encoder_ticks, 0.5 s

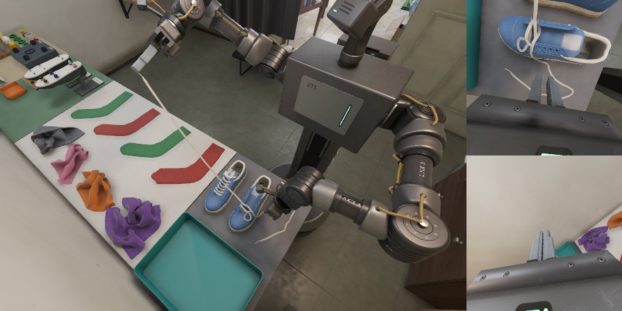R joints 152 59 -104 117 -67 -14 0, 560 -357 609, 96 8 -26, -8 -82 -56, 1. L joints 94 17 -98 109 -68 -1 97, 469 34 119, 2 -26 -97, -100 -8 0, 12. Torso joints 720. Base. Camera 767 148 920, -41 -39 -83, -65 76 -4
3778,2720,868,3385,1289,1884,2044,1,3113,2238,936,3287,1279,2042,3147,12,720,0,0,2048

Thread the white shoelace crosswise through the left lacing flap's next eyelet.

3778,2720,868,3384,1289,1883,2044,0,3113,2238,936,3287,1279,2042,3146,12,720,0,0,2048
